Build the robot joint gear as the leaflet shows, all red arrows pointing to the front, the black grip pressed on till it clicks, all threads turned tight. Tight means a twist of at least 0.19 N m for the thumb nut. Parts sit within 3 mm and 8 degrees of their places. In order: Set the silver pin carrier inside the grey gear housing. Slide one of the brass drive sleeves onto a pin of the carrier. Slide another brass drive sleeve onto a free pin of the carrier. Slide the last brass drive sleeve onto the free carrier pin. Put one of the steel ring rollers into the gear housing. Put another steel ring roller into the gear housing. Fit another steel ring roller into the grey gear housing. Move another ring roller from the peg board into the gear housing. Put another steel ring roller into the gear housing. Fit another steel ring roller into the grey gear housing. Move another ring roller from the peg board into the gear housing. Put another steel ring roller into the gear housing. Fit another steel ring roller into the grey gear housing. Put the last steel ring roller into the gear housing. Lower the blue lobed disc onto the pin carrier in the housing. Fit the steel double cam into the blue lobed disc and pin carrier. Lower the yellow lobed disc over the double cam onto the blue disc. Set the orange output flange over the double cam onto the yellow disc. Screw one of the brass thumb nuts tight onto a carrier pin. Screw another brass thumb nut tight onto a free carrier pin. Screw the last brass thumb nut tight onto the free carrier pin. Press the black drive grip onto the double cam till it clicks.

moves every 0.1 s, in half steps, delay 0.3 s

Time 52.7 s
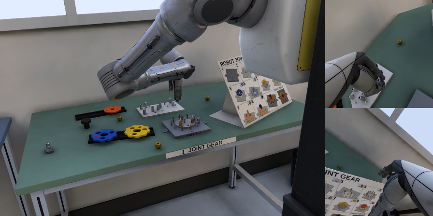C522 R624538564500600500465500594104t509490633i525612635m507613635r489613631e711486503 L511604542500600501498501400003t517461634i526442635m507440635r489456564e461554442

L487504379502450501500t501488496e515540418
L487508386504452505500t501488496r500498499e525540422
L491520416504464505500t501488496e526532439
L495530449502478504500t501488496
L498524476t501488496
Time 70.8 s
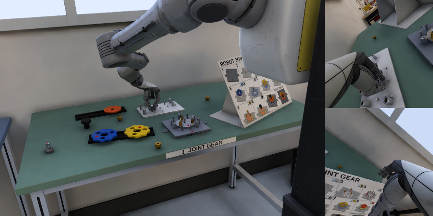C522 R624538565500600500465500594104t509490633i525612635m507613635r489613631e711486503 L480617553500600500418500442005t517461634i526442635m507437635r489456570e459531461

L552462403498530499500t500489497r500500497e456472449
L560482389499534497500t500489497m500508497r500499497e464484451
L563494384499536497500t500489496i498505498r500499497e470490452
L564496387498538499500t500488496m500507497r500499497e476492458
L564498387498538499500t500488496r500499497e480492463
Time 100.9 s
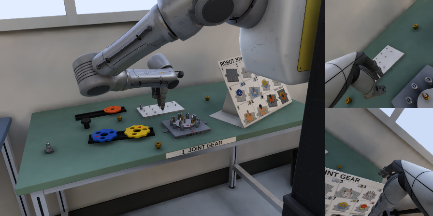C522 R624538565500600500465500594104t509490633i525612635m507613635r489613631e711487503 L490607533500600500513500401023t515469634i526430635m507429635r489456571e448544430

L418502589503516499500
L439514569503512499500
L461526542502506501500
L482522515
L495506501
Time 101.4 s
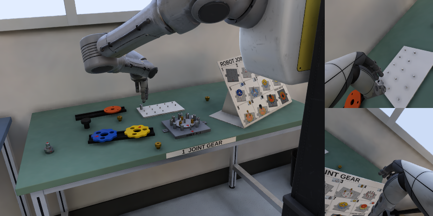C522 R624538565500600500465500594104t509490633i525612635m507613635r489613631e711486503 L469607558501600499499499400023t515469634i526430635m507429635r489456571e450532447

hold
L500500496502500501500
hold
hold
L500510500t500498500i500502500m500502500
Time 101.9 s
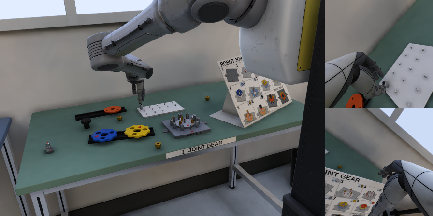C522 R624538564500600500465500594104t509490633i525612635m507613635r489613631e712486503 L465610561500600500497500400023t515469634i526430635m507429635r489456571e453532453

L500520500t501495500i500505500m500505500
L501528498m500505500
L499528497t501495500i500505500m500505500
L500520496t501496500i500505500m500505500
L500510496t501496500i500505500m500505500
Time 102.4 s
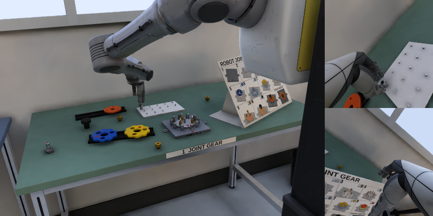C522 R624538565500600500465500594104t509490633i525612635m507613635r489613631e711486503 L465614562500600500497500400017t516466634i526433635m507433635r489456571e454533453

L500504496t501496500i500505500m500505500
L499502497t500500499i500502500m500501500
L499500497t500494498i499502499m500502499
L499494497t501488496i499504498m500504497r500500497
L499472497t501485495i498506497m499506497
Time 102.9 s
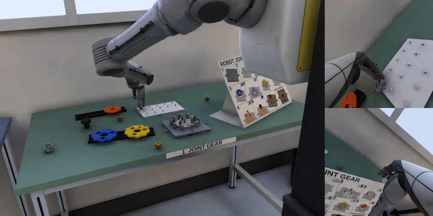C522 R624538565500600500465500594104t509490633i525612635m507613635r489613631e711486503 L465618562500600500497500400007t516462635i526439636m507439636r489456571e456536454

L504446493500502500500t501487496r500500497e479466497
L524432470500512500500t501487496i498507497r500500497
L545436443500522500500t501488496m500506497r500500497
L562458421500530500500t501488496r500500497
L574482409498534499500t500488496i499507498r500499497
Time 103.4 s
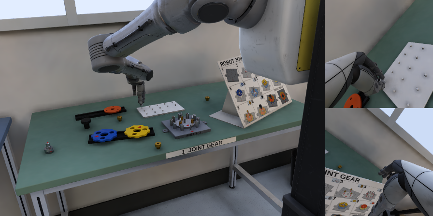C522 R623538565500600500465500594104t509490633i525612635m507613635r489613631e711486503 L466611561500600500496500400004t517460634i525439635m506439635r489456568e454533453

L579498405498536499500t500488496r500499497
L580500406499538497500t500488496r500499497e476482461
L580498403499538497500t500488496
L580496403498538499500t500488496r500499498
L580498403498538499500t500488496
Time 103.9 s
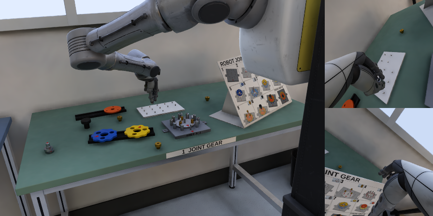C522 R624538564500600500465500594104t509490633i525612635m507613635r489613631e711486503 L483604540499600501468500405004t517460634i526439635m506439635r489455563e443527439

L581498404497538498500t500488496r499498499
L581498404498538499500t500488496
L579498405499538497500t500488496
L578502406501538494500t500488496
L572510412504534493500t499488496
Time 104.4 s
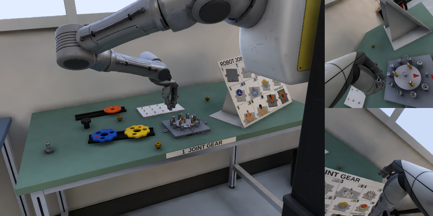C522 R624538565500600500465500594104t509490633i525612635m507613635r489613631e711486503 L504603516499600501438500421004t517460634i526440635m506439635r489454560e438524430

L551526437504524493500t499488496
L526538464503514495500t499488496
L510528487t499488496
Lt499488496
L501500498498500499500t499488496
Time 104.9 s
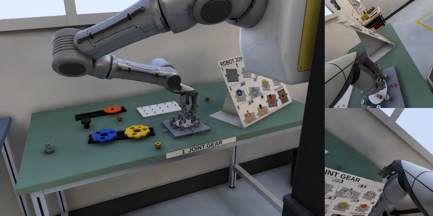C522 R624538564500600500465500594104t509490633i525612635m507613635r489613631e711486503 L520606496503600504420505441004t517460634i526440635m506439635r488453560e438527424

Lt499488496
Lt499488496
Lt499488496
L499506497t499488496
L499514497t499488496
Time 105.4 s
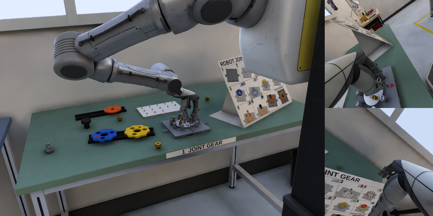C522 R624538565500600500465500594104t509490633i525612635m507613635r489613631e711486503 L521609495504600503419505442004t517460634i526440635m506439635r488453560e438529424

L499524497t498488496
L499528497t498488496
L499520497t498488496
Lt498488496
Lt498488496
L501498498t498489496
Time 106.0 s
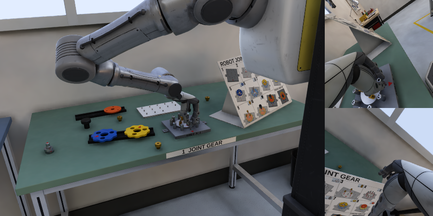C522 R624538565500600500465500594104t509490633i525612635m507613635r489613631e711486503 L521614495504600503419505442004t517460634i526440635m506439635r488453560e439531423

Lt498491497i499505498m500504498
L501502498t499497499i500502499m500502499
L499506497t500501500i500499500m500499500
L499508497
L499506497i500499500m500499500
